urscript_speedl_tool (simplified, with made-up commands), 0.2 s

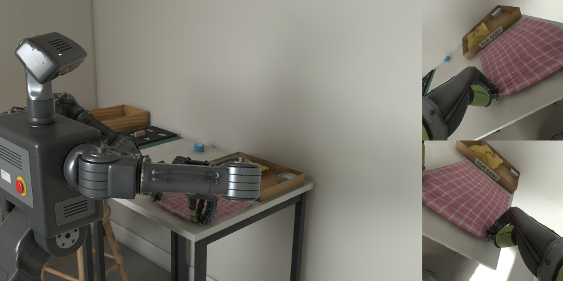R -25 737 1482, -5 100 5, 69 0 73, 0, tips 15 36 126, 21 50 125, 4 50 125, -13 47 122, -28 49 109. L -170 736 1635, 6 100 -2, -73 3 -68, 0, tips 16 -36 126, 22 -51 126, 4 -51 126, -12 -47 122, -27 -49 110. Base. Camera 753, 1 31 95, 100 -2 0

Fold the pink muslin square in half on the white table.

right: speedl(in_tool([0.000, 0.000, 0.000, 0.00, 0.00, 0.00]), a=5)
right: rq_move(255)
right: set_thumb([0.006, 0.035, -0.021])
right: set_index([-0.004, -0.018, -0.008])
right: set_middle([0.000, -0.009, -0.004])
right: set_ring([0.000, 0.000, 0.000])
right: set_little([0.000, 0.000, 0.000])
left: speedl(in_tool([0.000, 0.000, 0.000, 0.00, 0.00, 0.00]), a=5)
left: rq_move(255)
left: set_thumb([0.010, -0.081, -0.032])
left: set_index([-0.006, 0.040, -0.017])
left: set_middle([-0.001, 0.025, -0.011])
left: set_ring([0.000, 0.000, 0.000])
left: set_little([0.000, 0.000, 0.000])
set_base([0.000, 0.000, 0.00])
